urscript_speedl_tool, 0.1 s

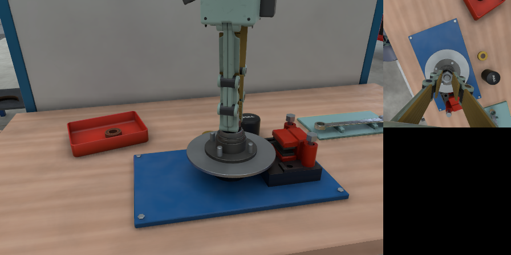R 66 234 525, 0 100 0, 31 0 95, 28. Camera 372, -1 44 90, 100 3 0

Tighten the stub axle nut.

speedl(in_tool([0.006, 0.003, 0.000, 0.00, 0.00, 0.00]), a=5)
rq_move(189)
